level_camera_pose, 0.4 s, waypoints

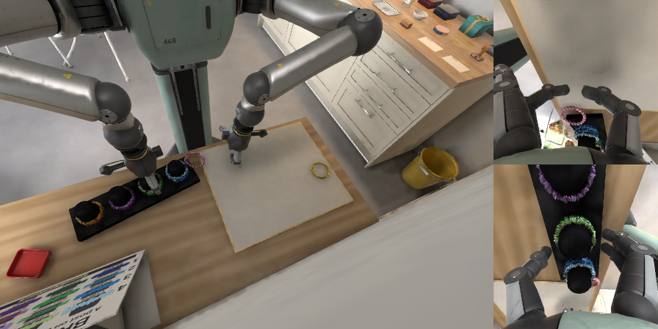R -234 641 308, -2 100 1, -53 -2 85, 78, tips 0 -49 145, 23 47 147, 0 47 147, -23 101 131. L 6 674 435, -19 98 7, 20 11 -97, 17, tips 0 18 129, 23 -97 134, 0 -16 131, -23 -100 132. Base. Camera 713, 8 86 50, 100 -9 0
R442660327498600501447498585078t500500500i500500500m500500500r500500500 L502668359481598507520511403017t500500500i500500500m500500500r500500500 B500500500

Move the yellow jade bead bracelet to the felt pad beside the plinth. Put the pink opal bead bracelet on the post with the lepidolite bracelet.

R455653338491600497447498585078m500501500r500502498 L539668358492599512493511401017i500497497m500499499r500496496
